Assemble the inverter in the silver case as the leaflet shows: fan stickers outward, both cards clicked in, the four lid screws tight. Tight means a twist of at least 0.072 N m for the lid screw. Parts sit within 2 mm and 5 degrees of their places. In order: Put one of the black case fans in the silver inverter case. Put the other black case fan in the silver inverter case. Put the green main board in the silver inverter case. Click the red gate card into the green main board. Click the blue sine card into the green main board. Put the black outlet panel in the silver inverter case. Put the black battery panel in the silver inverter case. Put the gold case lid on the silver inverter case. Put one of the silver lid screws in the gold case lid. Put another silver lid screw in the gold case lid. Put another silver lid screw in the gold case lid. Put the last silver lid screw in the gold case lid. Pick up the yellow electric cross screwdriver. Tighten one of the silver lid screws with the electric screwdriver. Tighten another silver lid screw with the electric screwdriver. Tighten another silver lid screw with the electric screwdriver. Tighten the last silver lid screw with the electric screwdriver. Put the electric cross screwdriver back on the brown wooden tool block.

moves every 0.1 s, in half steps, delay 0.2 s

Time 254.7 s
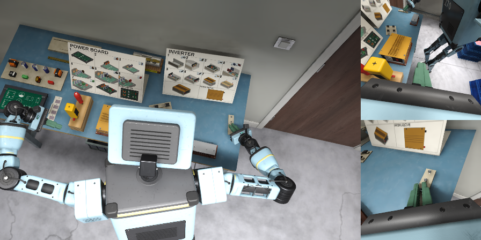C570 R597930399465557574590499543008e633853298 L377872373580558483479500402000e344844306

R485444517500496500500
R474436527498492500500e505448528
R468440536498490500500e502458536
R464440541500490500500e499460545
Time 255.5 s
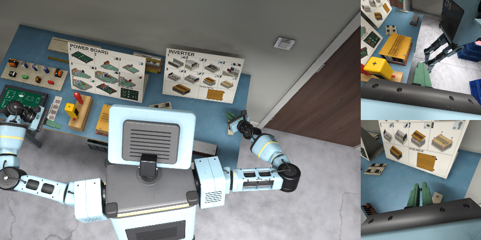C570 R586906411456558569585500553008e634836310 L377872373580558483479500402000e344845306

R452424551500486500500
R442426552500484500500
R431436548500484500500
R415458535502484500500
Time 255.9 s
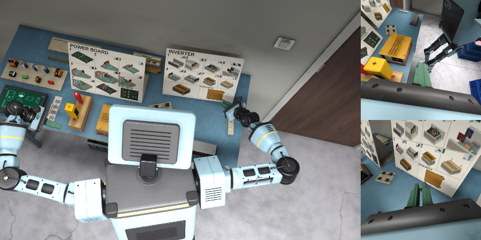C570 R575890422449557564578500562008e633838319 L377872373580558483479500402000e344844306

R402480523502486500500
R395494516500486500500
R393498512500486500500
R390498510500486500500e466544575
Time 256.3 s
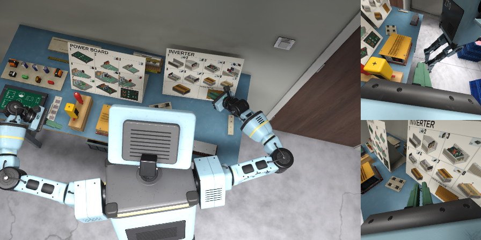C570 R551884428441558557569500572008e630848333 L377872373580558483479500402000e344844306

R392498510500486500500e460538576
R390500510500484502500e454536577
R390502510500484502500
R391498512500486500500
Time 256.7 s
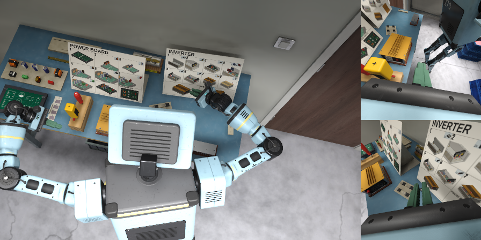C570 R530884430436557550562500579008e621858349 L377872373580558483479500402000e344845306

R390500510500486500500
R392500510500486500500
R392500510500486500500
R392500510500486500500e421512560
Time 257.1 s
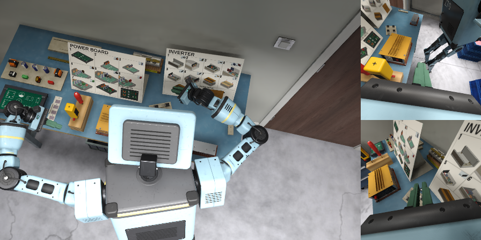C570 R506884432430557543552500585008e607865365 L377872373580558483479500402000e344845306

R392500510502484500500e418506556
R392498510502484500500e413506551
R392502510500486500500e410506546
R392498510500486502500e408500542
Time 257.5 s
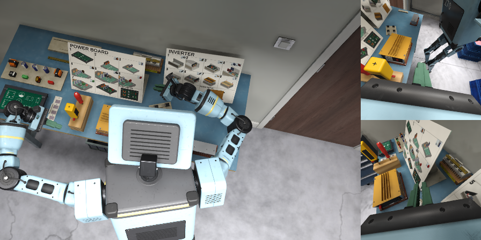C570 R479884435425558534541500591008e588867378 L377872373580558483479500402000e344844306

R392504508500486500500
R393508502500486500500
R399518491500484500500
R408536473500484502500
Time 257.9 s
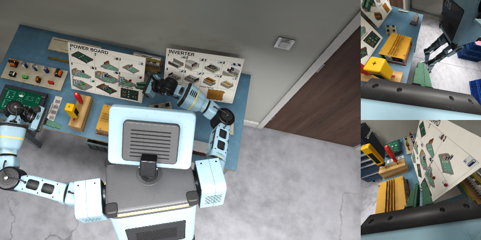C570 R458885436422558526532500595008e567867385 L377872373580558483479500402000e344844306

R420550459500486502500
R427560450500486500500
R430564447500486500500
R432562447500486500500
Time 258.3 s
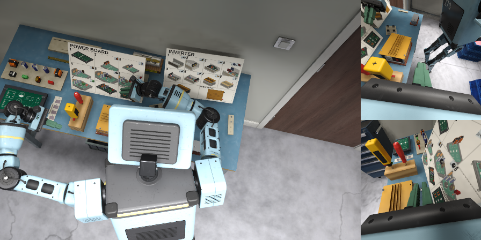C570 R439895427420557516520500598008e552872385 L377872373580558483479500402000e344844306

R434562446500486500500
R446550454500488500500
R460538466500490500500
R479518483
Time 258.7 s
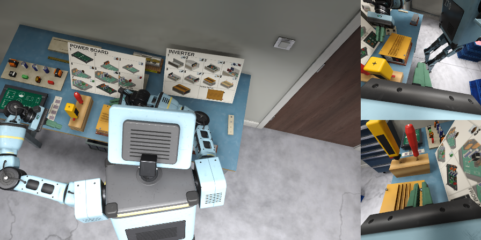C570 R425908416419557508510500600008e541879382 L377872373580558483479500402000e344844306

hold
hold
hold
R500500500
hold
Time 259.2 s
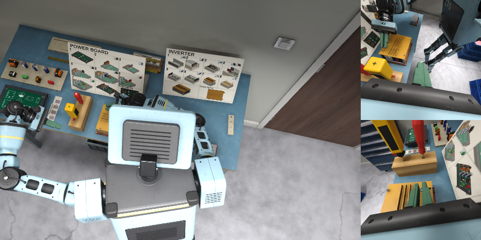C570 R423910414418557506508500600008e539880381 L377872373580558483479500402000e344844306

hold
R493504519
R488510535
R491512528
R494512515
hold
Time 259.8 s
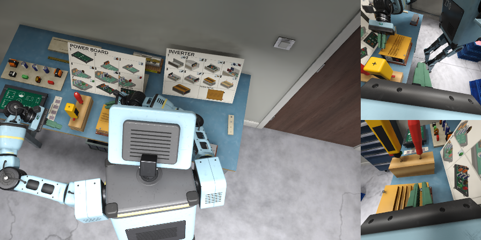C570 R421912419418557506507500600008e535879381 L377872373580558483479500402000e344844306

hold
hold
hold
R500502500
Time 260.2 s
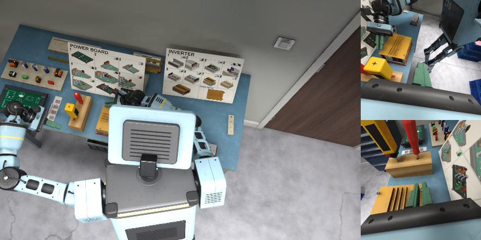C570 R421913420418557507508500600008e534880380 L377872373580558483479500402000e344844306

R500504502
R500508500
R500512500
R500510500
hold
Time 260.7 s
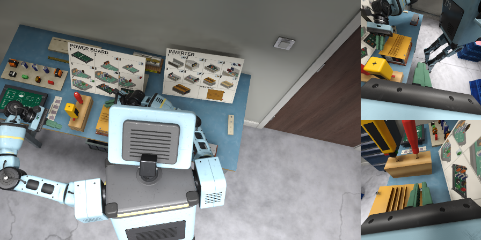C570 R421914420418557507508500600008e534880380 L377872373580558483479500402000e344844306

hold
hold
R500502500
R500504500500500500515
R500502500500500500513
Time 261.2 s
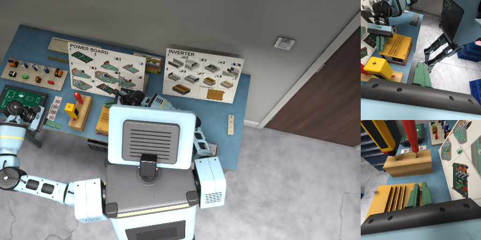C570 R421915420418557507508499600008e533881380 L377872373580558483479500402000e344844306

R500500500
hold
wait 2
R500486500
R506474499
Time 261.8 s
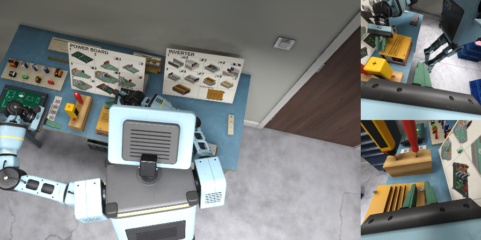C570 R421915420418557507508499600021e533881380 L377872373580558483479500402000e344844306

R528466497
R556466493
R581478488
R599492485
